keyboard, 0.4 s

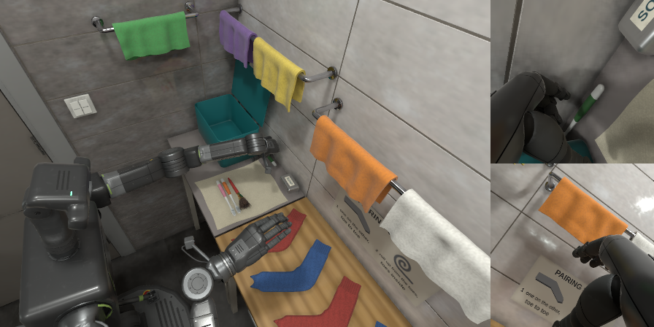R 64 662 371, 67 57 48, 47 -82 32, 96, tips 15 -12 123, 21 106 124, 4 106 125, -13 107 122, -28 104 102. L 85 864 858, -25 87 43, -89 -3 -46, 64, tips 15 8 124, 15 -99 126, 7 -44 74, -10 -40 66, -21 -39 60. Base. Camera 1755, 0 73 69, 100 0 0

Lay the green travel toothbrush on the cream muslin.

L> a1 f4 w2
